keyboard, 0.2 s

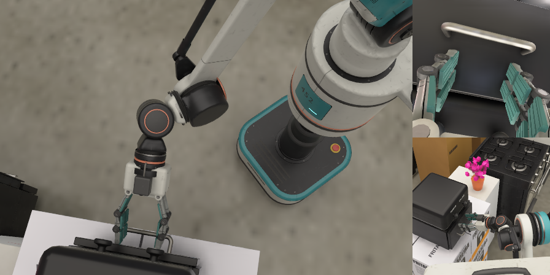R -150 820 44, -15 47 -87, 99 0 -17, 70. Camera 1968, -1 95 30, 100 1 0

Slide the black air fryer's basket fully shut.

> d2 r5 w6 k1 x1
